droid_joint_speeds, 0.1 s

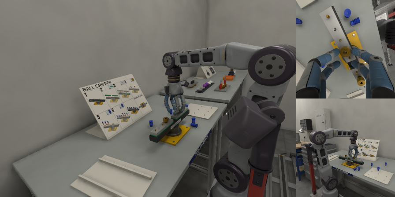R joints 13 -15 109 0 86 -169, 607 -68 114, 0 0 -100, -91 40 0, 29, tips 18 -22 147, 18 22 147, -18 22 146, -18 -22 146. Torso joints 113. Base. Camera 254 590 424, 59 -75 -30, -80 -60 -8

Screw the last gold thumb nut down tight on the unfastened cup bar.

[0.02, 0.03, -0.03, 0.00, 0.00, 0.85, 0.84, 0.000, -0.015, 0.000, 0.000, 0.000, 0.000, 0.000, -0.010, 0.000, 0.000, 0.000, 0.000, 0.000, 0.000, 0.000, 0.00]
